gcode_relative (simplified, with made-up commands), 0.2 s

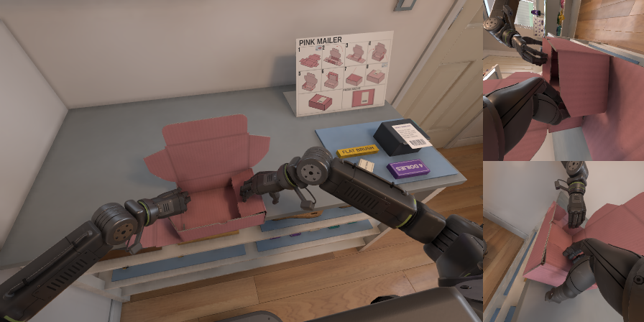R 423 -129 70, 9 5 -100, 29 95 7, 74, tips 13 -2 104, 18 83 105, 3 86 104, -10 82 102, -23 84 88. L 475 97 45, 65 -9 -75, 3 100 -9, 0, tips 13 -34 104, 17 -43 106, 4 -44 105, -10 -44 102, -23 -40 91. Base. Head -11 50. Camera 126 -14 622, 62 -13 -77, -20 -98 0

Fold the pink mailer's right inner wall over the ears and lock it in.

T1 G91 G1 X7.0 Y1.2 Z-1.5 A-1.1 B-2.0 C7.6 S64.0
T1 M100 (thumb) 0.1 3.3 0.2
T1 M100 (index) 0.3 -2.5 -0.1
T1 M100 (middle) -0.1 -2.0 -0.2
T1 M100 (ring) -0.2 -2.1 0.0
T1 M100 (little) 0.0 -1.4 0.2
